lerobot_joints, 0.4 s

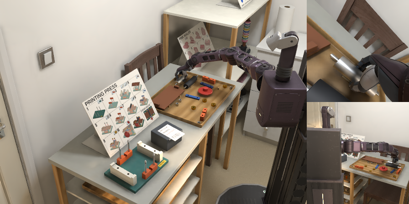R joints 74 75 -102 45 109 -30 -3, 455 -647 22, 0 0 -100, 86 -51 0, 34, tips 13 16 105, 20 62 105, 5 62 105, -8 34 56, -18 33 50. Torso joints 579. Base. Camera 573 1348 1153, 3 -84 -55, -100 -3 0
{"j1.pos": 73.8, "j2.pos": 74.8, "j3.pos": -102.1, "j4.pos": 45.5, "j5.pos": 109.0, "j6.pos": -30.2, "j7.pos": -2.8, "grip.pos": 42, "thumb_x.pos": 12.6, "thumb_y.pos": 15.6, "thumb_z.pos": 104.6, "index_x.pos": 19.8, "index_y.pos": 62.1, "index_z.pos": 105.1, "middle_x.pos": 5.0, "middle_y.pos": 61.8, "middle_z.pos": 105.4, "ring_x.pos": -8.0, "ring_y.pos": 33.8, "ring_z.pos": 55.9, "little_x.pos": -17.8, "little_y.pos": 32.7, "little_z.pos": 50.5, "t1.pos": 579.0, "forward.pos": 0.0, "left.pos": 0.0, "turn_left.pos": 0.0}

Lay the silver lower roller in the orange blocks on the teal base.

{"j1.pos": 73.7, "j2.pos": 74.7, "j3.pos": -102.0, "j4.pos": 45.3, "j5.pos": 109.0, "j6.pos": -30.3, "j7.pos": -2.9, "grip.pos": 20, "thumb_x.pos": 13.6, "thumb_y.pos": 34.8, "thumb_z.pos": 99.7, "index_x.pos": 18.9, "index_y.pos": 53.3, "index_z.pos": 103.3, "middle_x.pos": 5.0, "middle_y.pos": 53.1, "middle_z.pos": 102.8, "ring_x.pos": -8.0, "ring_y.pos": 33.8, "ring_z.pos": 53.9, "little_x.pos": -17.8, "little_y.pos": 32.7, "little_z.pos": 48.5, "t1.pos": 579.0, "forward.pos": 0.0, "left.pos": 0.0, "turn_left.pos": 0.0}
